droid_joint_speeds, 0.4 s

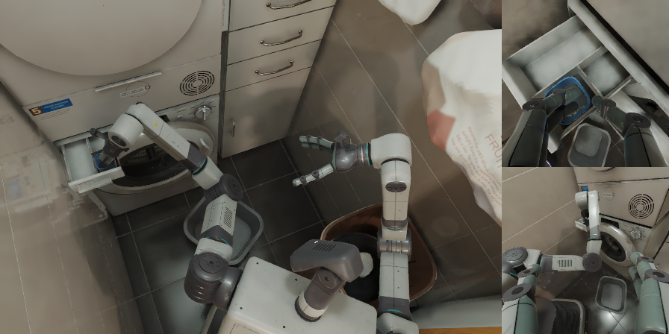R joints 93 -2 -27 109 92 -96 100, 508 141 1114, -23 83 -50, 97 12 -23, 126, tips 0 -75 146, 12 74 147, -12 74 147. L joints 81 8 57 99 -61 -99 96, 411 750 839, -3 47 -88, 100 7 0, 19, tips 0 19 146, 12 -17 147, -12 -17 147. Torso joints 68. Camera 25 193 1998, 42 7 -91, 37 -92 10

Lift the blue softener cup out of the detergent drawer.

[0.00, 0.00, 0.00, 0.00, 0.00, 0.00, 0.00, 0.00, 0.000, 0.000, 0.000, 0.000, 0.000, 0.000, 0.000, 0.000, 0.000, -0.06, -0.04, 0.06, 0.05, 0.04, 0.04, -0.01, 0.85, 0.000, 0.000, 0.000, 0.000, 0.000, 0.000, 0.000, 0.000, 0.000, 0.000]
